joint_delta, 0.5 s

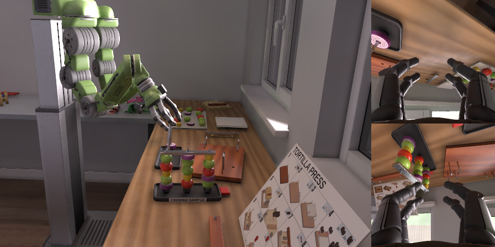R joints 38 -22 61 97 151 123 31, 475 -430 246, 59 -16 -79, 26 97 0, 44, tips 18 -30 147, 18 30 147, -18 30 146, -18 -30 147. L joints -49 -14 27 109 97 137 97, 410 11 115, 49 19 -85, -38 92 -1, 56, tips 19 36 147, 18 -36 146, -18 -36 146, -18 36 147. Torso joints 733. Base. Camera 537 -1549 585, -1 96 -29, 100 2 2

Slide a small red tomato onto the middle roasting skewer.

R500500500500499500500501t500500500i500500500m500500500r500500500 L720431492581540465474501t500500500i500500500m500500500r500499500
